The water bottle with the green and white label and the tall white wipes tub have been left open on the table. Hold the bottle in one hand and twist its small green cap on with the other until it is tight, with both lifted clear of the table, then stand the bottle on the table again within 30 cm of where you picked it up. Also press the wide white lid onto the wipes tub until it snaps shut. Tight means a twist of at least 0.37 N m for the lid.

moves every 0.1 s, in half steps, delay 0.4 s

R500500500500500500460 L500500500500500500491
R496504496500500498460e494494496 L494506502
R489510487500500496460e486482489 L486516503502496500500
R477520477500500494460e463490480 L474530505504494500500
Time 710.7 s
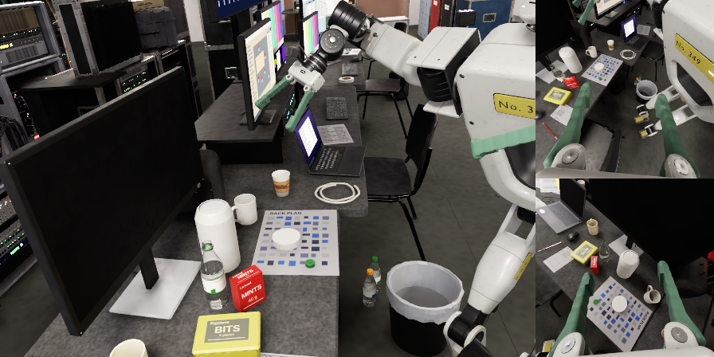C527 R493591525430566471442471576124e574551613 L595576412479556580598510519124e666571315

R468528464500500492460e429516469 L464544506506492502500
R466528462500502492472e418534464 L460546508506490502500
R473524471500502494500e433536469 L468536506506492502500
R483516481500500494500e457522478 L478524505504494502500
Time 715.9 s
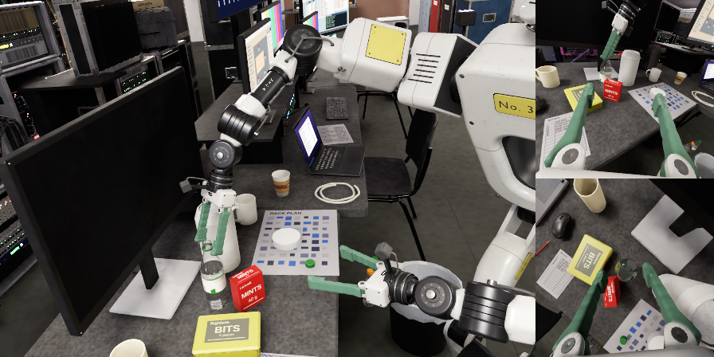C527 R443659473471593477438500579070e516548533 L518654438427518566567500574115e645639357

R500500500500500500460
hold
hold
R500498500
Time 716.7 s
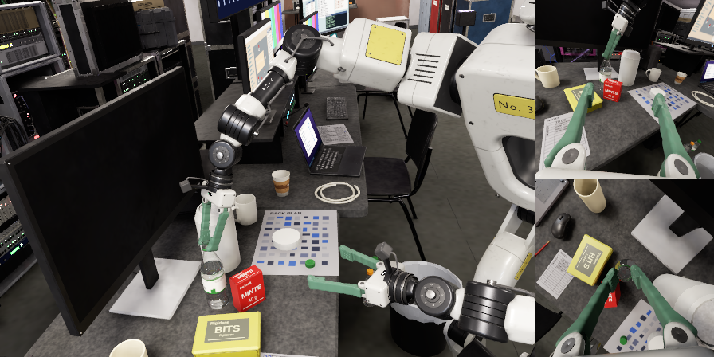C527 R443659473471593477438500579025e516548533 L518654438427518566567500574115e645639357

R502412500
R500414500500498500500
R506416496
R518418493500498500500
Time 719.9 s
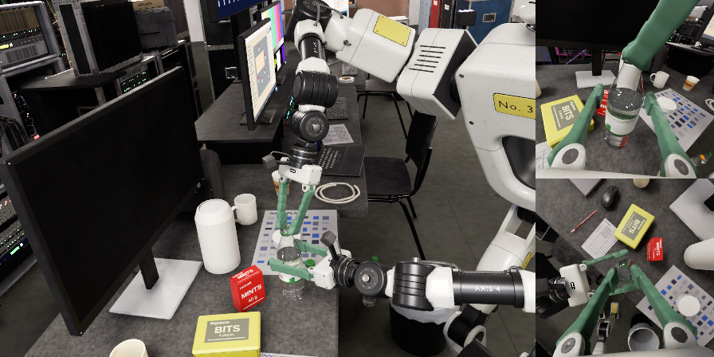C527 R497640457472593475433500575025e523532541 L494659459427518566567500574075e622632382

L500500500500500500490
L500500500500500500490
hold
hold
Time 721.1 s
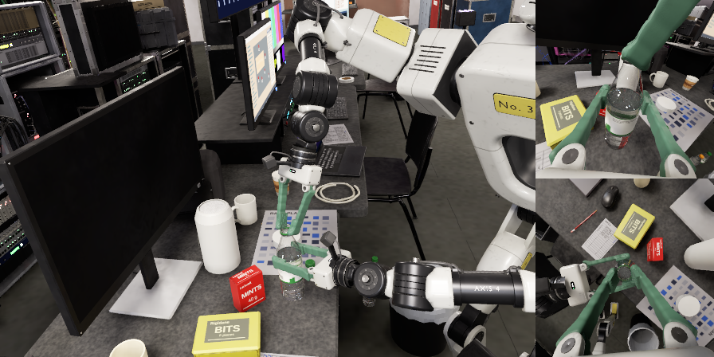C527 R497640456472593474433500574031e523532541 L494660459427518566567500574058e622632383

hold
hold
R504492502502498500500
R508480506504494500500
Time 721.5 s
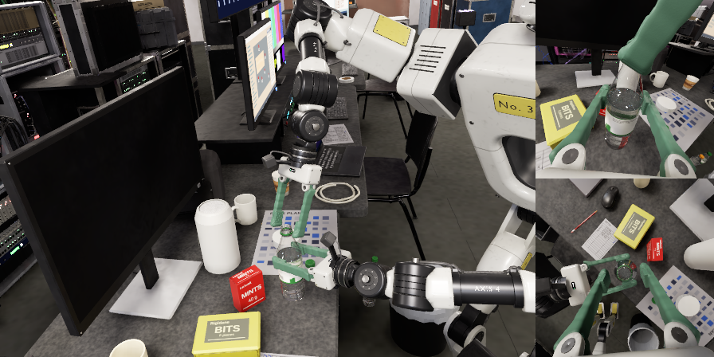C527 R497640457472593474433500574060e523532541 L494660459427518566567500574058e622632383

R515466521506488498500
R522452541510482498500
R527456565514476499500
R530474591516472497500
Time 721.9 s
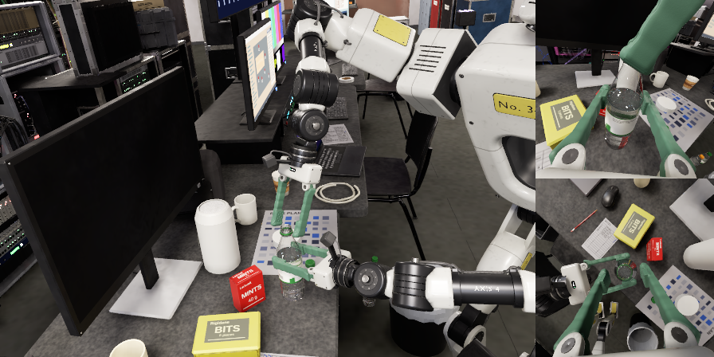C527 R497638457473593475432499573060e524530541 L494660459427518566567500574058e622632383

R529500605516470495500
R527524607516470495500
R523548597516470495500e507542564
R522572581514468495500
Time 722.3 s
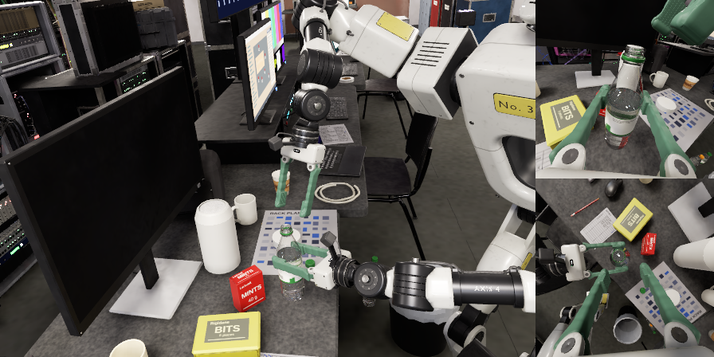C527 R503630470478595479421494560060e529526553 L494659459427518566567500574058e622632383

R521590567514468493500
R517598555514470495500
R516602549512472495500
R514604543510472494500
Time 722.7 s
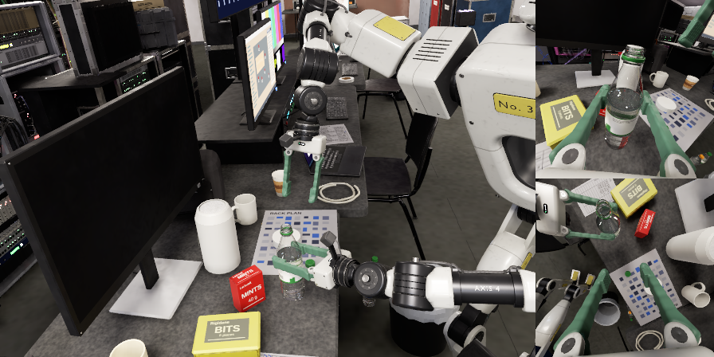C527 R508640491485598485409492540060e531534568 L494660459427518566567500574058e622632383

R512606537510472494500
R511608531510470494500
R509604520510472492500e468544460
R506594510508476494500
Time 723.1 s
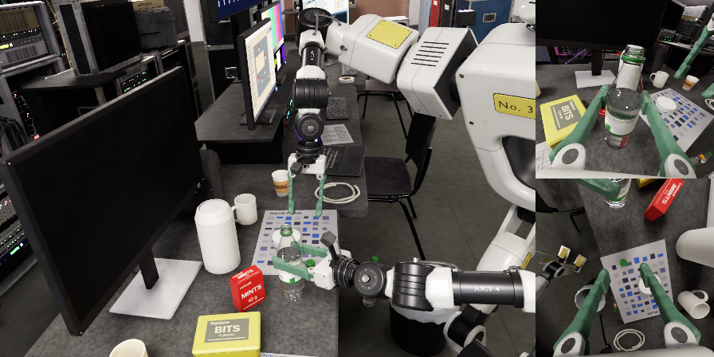C527 R511661501492599492402494518060e528543568 L494660459427518566567500574058e622632383

R504574504506480496500
R502550502502486496500 L502496500
R502528502500492498500
R500512500
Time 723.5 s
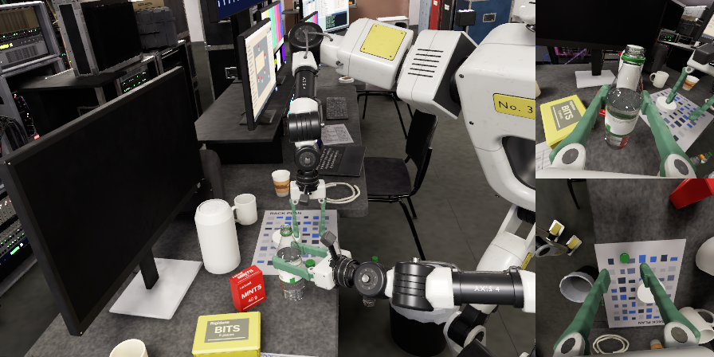C527 R513684506499600498400498498060e521552559 L494660459427518566567500574058e622632382

hold
hold
hold
hold
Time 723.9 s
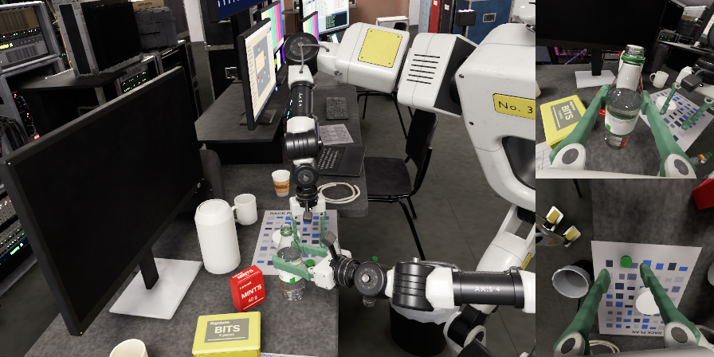C527 R513691507500600500400500490060e518556554 L494659459427518566567500574058e622632382

R500510500
R500524500
R500536500
R498544500
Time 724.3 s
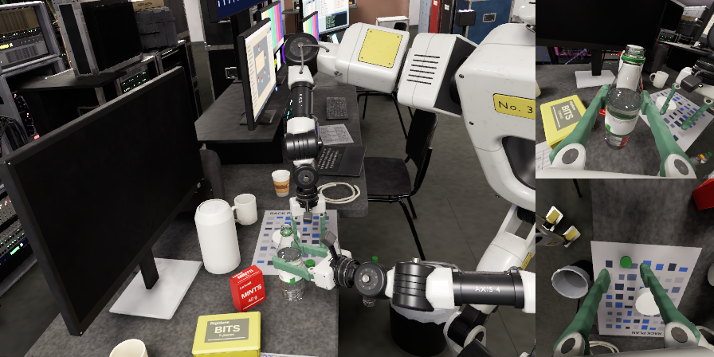C527 R513691506500600500400500490060e518556554 L494659459427518566567500574058e622632382

R498548500 L500498500
R498546500
R500538500
R500530500
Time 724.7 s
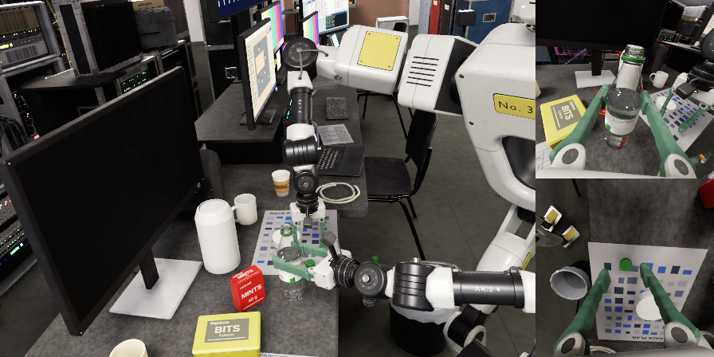C527 R513698506500600500400500490060e517560551 L494660459427518566567500574058e622632382

R498516500
hold
hold
hold
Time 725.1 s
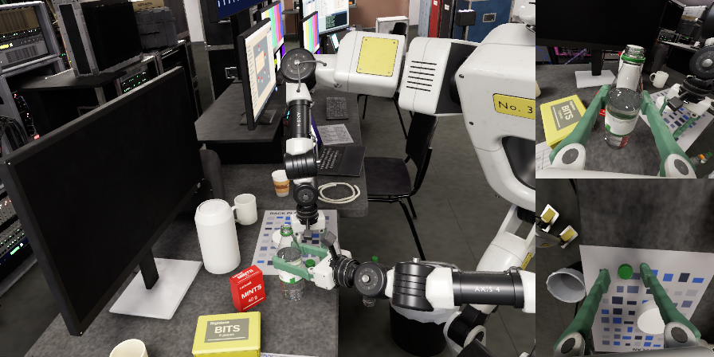C527 R513707506500600500400500490060e515566547 L494660459427518566567500574058e622632382

R502500500500500500460
R500500500500500500460
R500500500500500500460
R500498500500500500460
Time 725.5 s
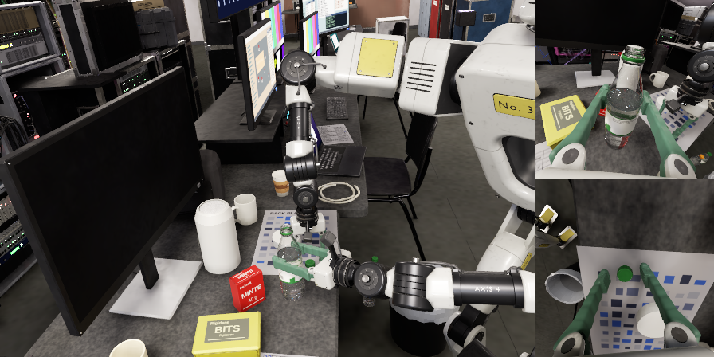C527 R512708506500600500400500490060e515566547 L494659459427518566567500574058e622632382

R502498500500500500460
R502500500500500500466
hold
hold
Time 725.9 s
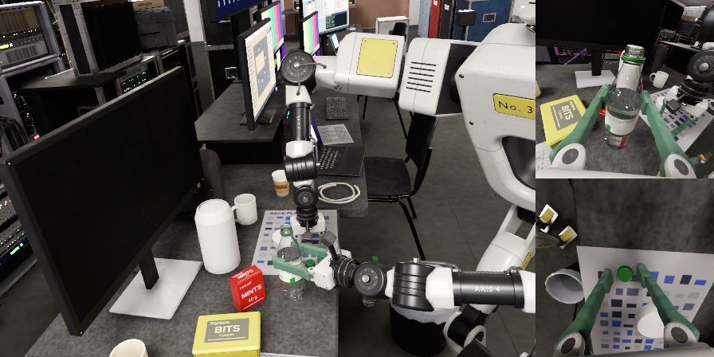C527 R512708506500600500400500490034e515566547 L494660459427518566567500574058e622632382

R500498500
R500486500500496500500
R500470500500492500500
R500448500500488500500e509468524
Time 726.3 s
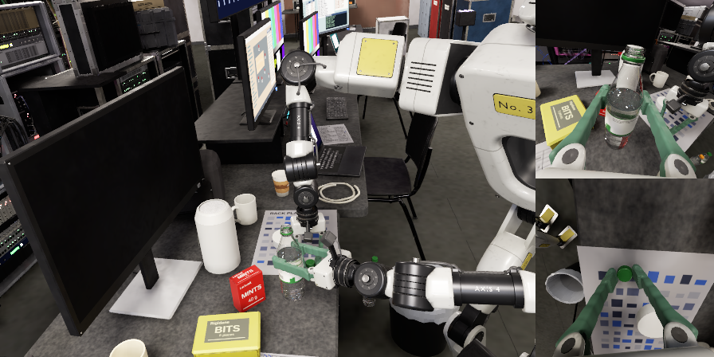C527 R513708506500600500400500490030e515566547 L494660459427518566567500574058e622632382

R500428498500484500500
R498410494502480500500
R498398492502476500500
R495392486502474498500
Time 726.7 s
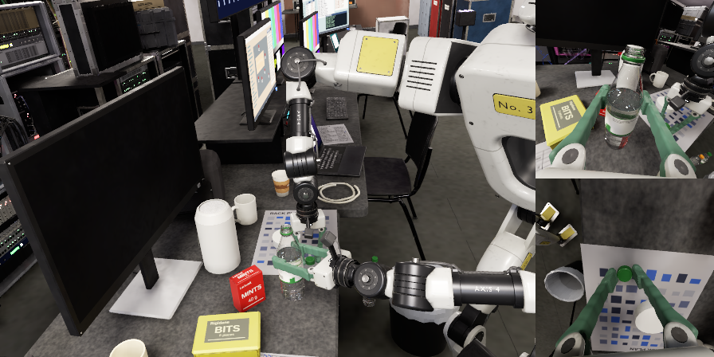C527 R512701506500600499401500485030e516562550 L494660459427518566567500574058e622632382

R495394482502474498500
R495394480502474498500e522440503
R493394478502474500500
R493394476502474500500
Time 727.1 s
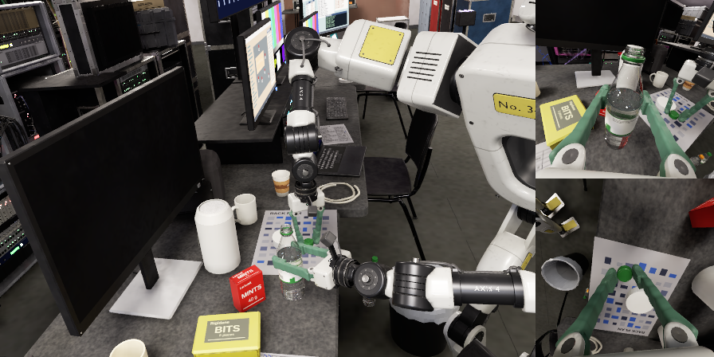C527 R512680504500600499405499469030e520548555 L494660459427518566567500574058e622632383

R491392474502474498500
R493394474502474498500
R491396472500474498500
R490400463500472500500
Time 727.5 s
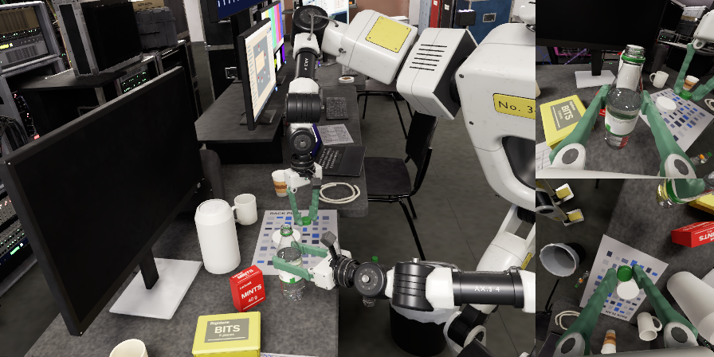C527 R510658500499600500413499451030e526535557 L494660459427518566567500574058e622632382

R484408451500470500500e520450461
R479430429502470500500e501472440
R474454411502470500500e479500427
R471480401500470500500e470514412
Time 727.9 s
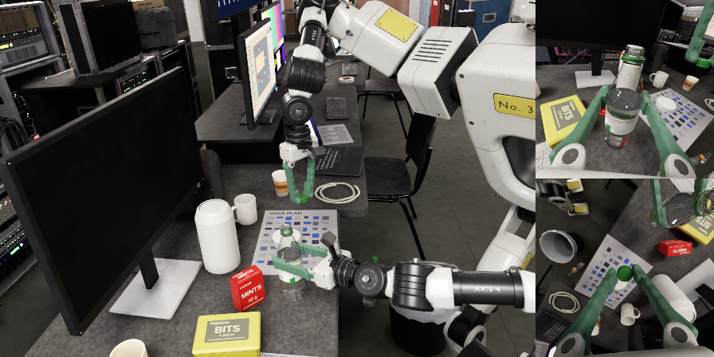C527 R508636493500600499424500435030e532522555 L494660459427518566567500574058e622632382

R469498398500472500500e470520409
R472508409498476500500e476524415
R476510421498480500500e477534431
R483516439498486502500e472548453
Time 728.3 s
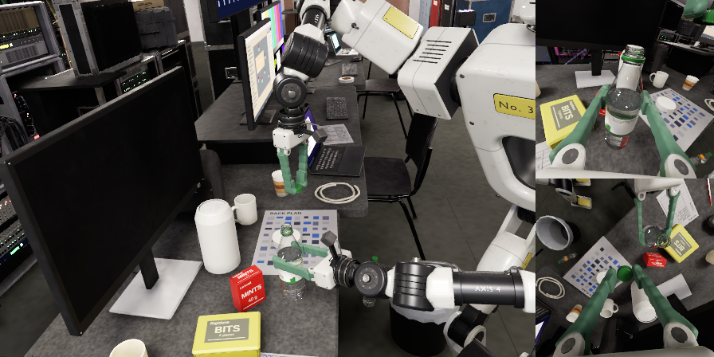C527 R503624476500600501441500419030e530520540 L494659459427518566567500574058e622632382

R490530463500492502500e473550471
R493536484e481540487
R496530494498498500500
R500516498
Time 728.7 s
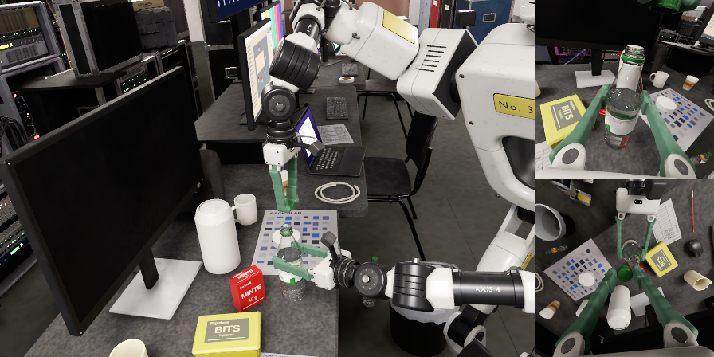C527 R498627459501600500453501411030e524527524 L494659459427518566567500574058e622632382

R502506500
hold
hold
hold
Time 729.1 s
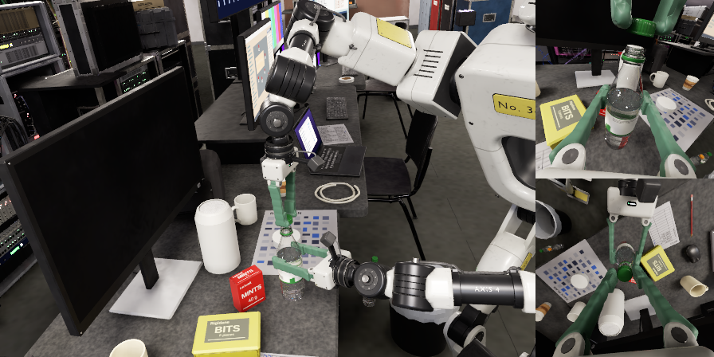C527 R497633456501600500455500410030e521533522 L494660459427518566567500574058e622632382

hold
R498502500
R496504500
R498506500
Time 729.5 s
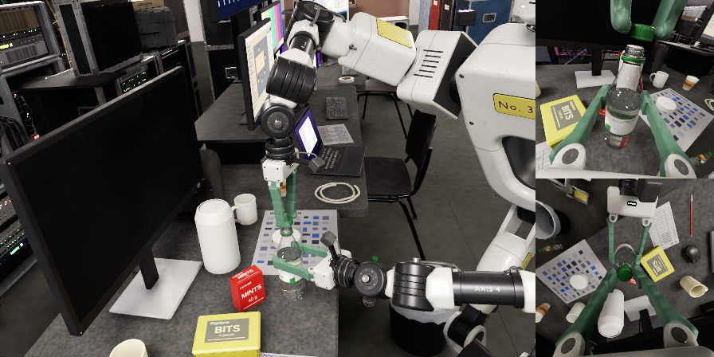C527 R497633456500600500455500411030e521533522 L494660459427518566567500574058e622632382

R500508500
R500510500
R500510500
R500508500
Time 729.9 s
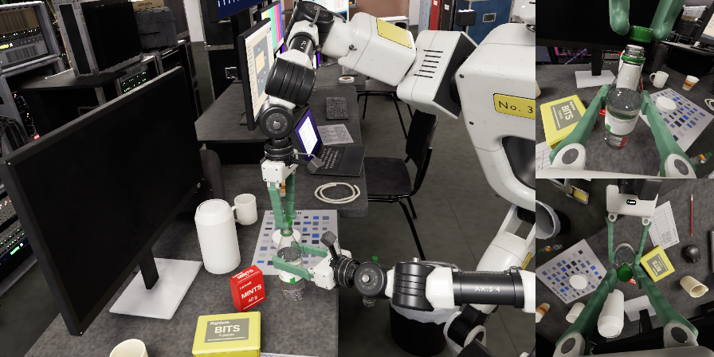C527 R497634456500600500455500411030e521533522 L494660459427518566567500574058e622632382

R502508500
R502508500
R500508500
R500504500
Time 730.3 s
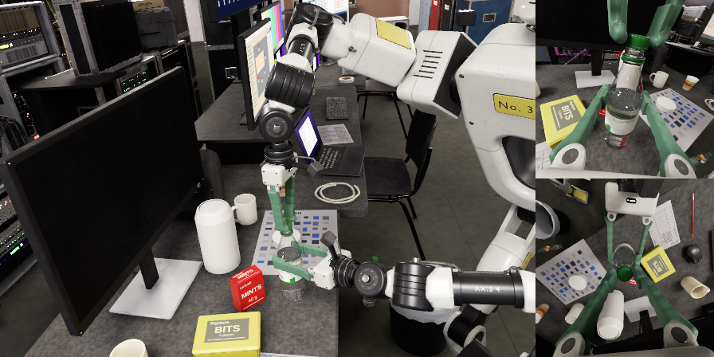C527 R496636456500600500455500411030e521534521 L494660459427518566567500574058e622632382

hold
R500502500500500502500
hold
R500502500500504502500
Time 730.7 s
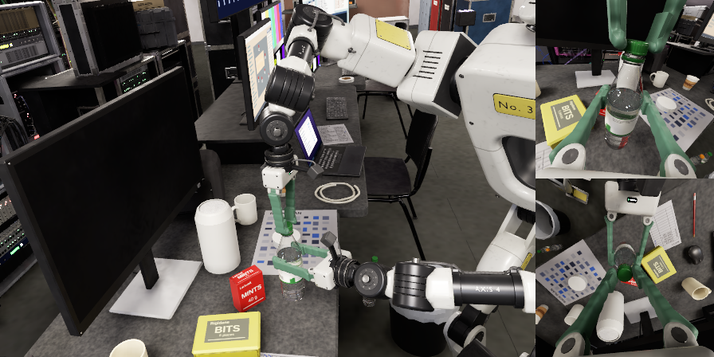C527 R497637456501600500455500411030e520535521 L494660459427518566567500574058e622632382

R500502500500524502500
R500502500500550502500
R498502500500576500500e492518506
R498502502500594500500
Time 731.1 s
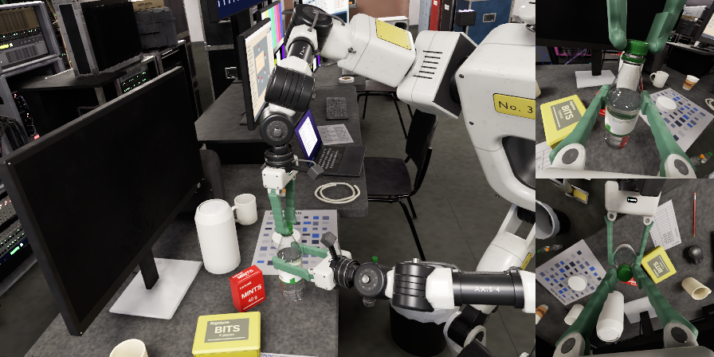C527 R497637456501600500455500411030e520535521 L494660459427518566567500574058e622632382

R498504502500600502500
R498504502500600502500e492522510
R500504502500600502500
R498502502500600502500
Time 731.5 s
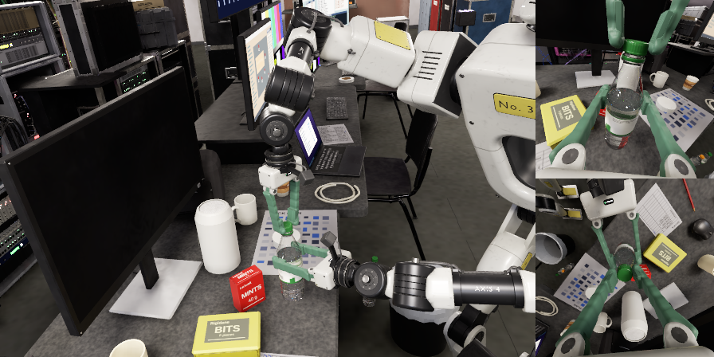C527 R496637456501600500417501444030e519537521 L494660459427518566567500574058e622632383

R498502502500600504500e494518508
R498504502500600504500
R498504504500600502500
R498502504502600502500e494518504
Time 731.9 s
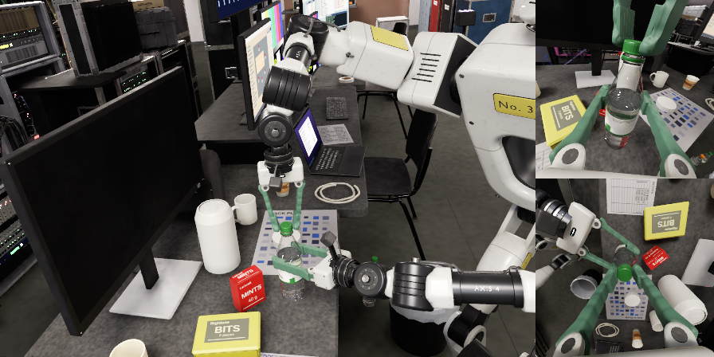C527 R496637456501600500401501513030e518541522 L494660459427518566567500574058e622632383

R500502504502600502500
R500504502502600502500
R502504504502600502500e496516500
R502502504502598500500e500502496
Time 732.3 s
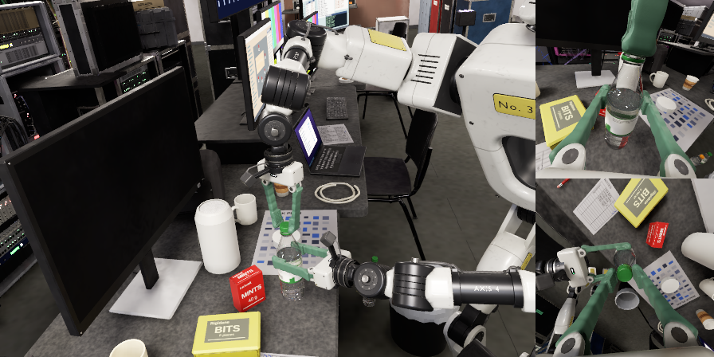C527 R496637457501600499434501576030e517544524 L494660460427518566567500574058e621632383

R502502504502594500500
R502502502502594500500
R502504502502596500500
R502502502502596500500
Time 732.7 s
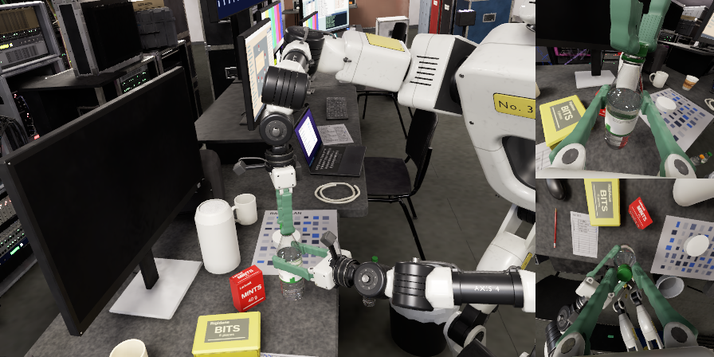C527 R497638457500600499501501600030e516546524 L494660460427518566567500574058e622633383

R502502502500594500500e502494498
R502502502500592500500
R502502502500592500500
R502502500500592500500
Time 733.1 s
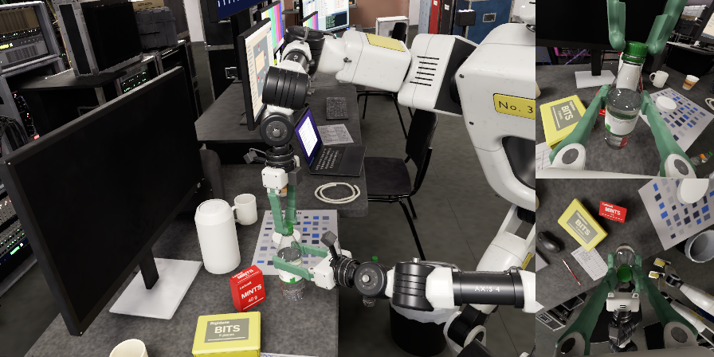C527 R497638457500600500564500576030e516547524 L494660459427518566567501574058e622632382

R502502500500590500500
R502502500500590502500
R502502500500588502500e500500500
R500502500500582500500e506480494
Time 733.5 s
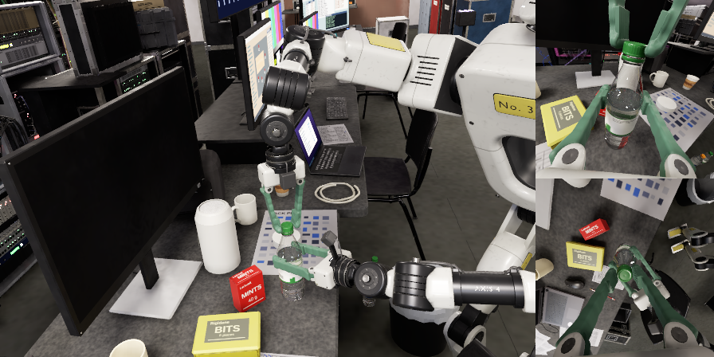C527 R497638457501600500598499519030e516546524 L494660459427517566567501574058e622632382

R500502500500574500500e510468494
R500502500502558502500e508474494
R500500500502542502500e506482492 L498496498500494500500
R502502502500524500500
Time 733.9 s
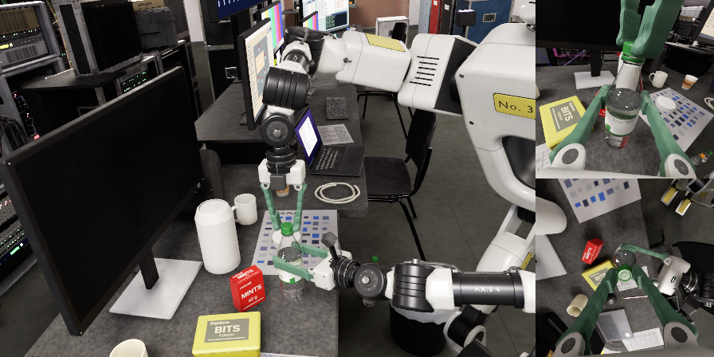C527 R497638457501600500591499459030e517545524 L494660459428517567569501573058e621632382

hold
hold
hold
R502502500500504500540
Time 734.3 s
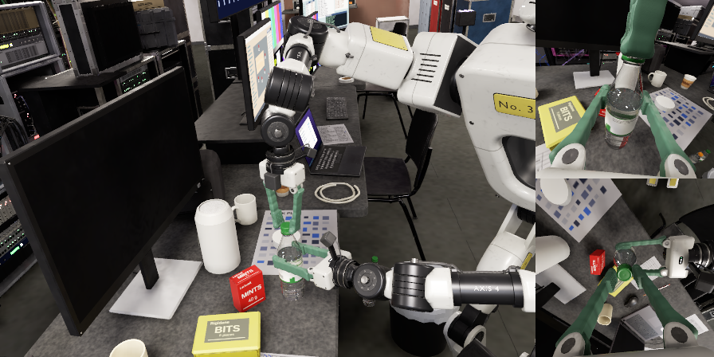C527 R497638456500600500575500434030e518541523 L494660459428517568569501573058e621632382

R502502500500504500540
R502502502500502500540
R500498500500500500540
R500498500500500500540
